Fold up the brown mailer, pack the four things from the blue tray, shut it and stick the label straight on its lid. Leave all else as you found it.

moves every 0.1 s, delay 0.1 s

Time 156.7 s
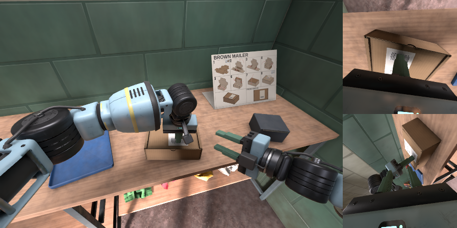C539 R535585326429523567501595469040e639571248 L506610343500599514400500499000e437556302 E500540

L490471499500500500519
L478467498
L466475497500500500523
L461479498e463488496
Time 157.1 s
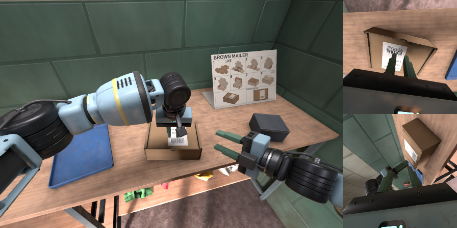C539 R535585327429523567501595469040e639571248 L497598342500599514400500499033e428551302 E500540

L461479498500500500516e464487495
L461478497e465489493
L463481496e468492492
L477487499
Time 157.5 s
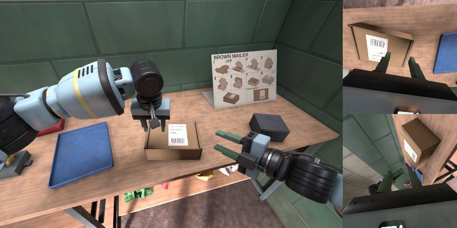C539 R535585327429523567501595469040e639570248 L480589340500599515400500499049e413546299 E500540

hold
L501500500
L501500500
hold
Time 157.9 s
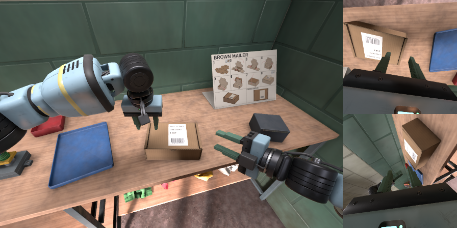C539 R535585326429523567501595469040e639570248 L479588340500599514400500499049e411546298 E500540

hold
hold
hold
hold
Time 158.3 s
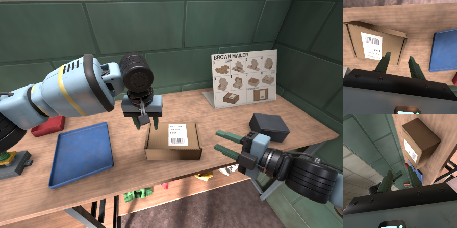C539 R535585326429523567501595469040e639570248 L479588340500599514400500499049e411546298 E500540

hold
hold
hold
hold
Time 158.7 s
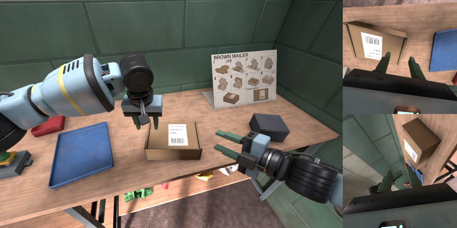C539 R535585326429523567501595469040e639571248 L479588340500599514400500499049e411546298 E500540

hold
hold
hold
hold
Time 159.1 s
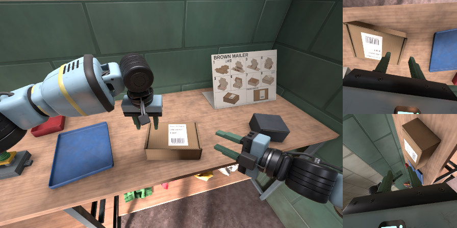C539 R535585326429523567501595469040e639571248 L479588340500599514400500499049e411546298 E500540

done
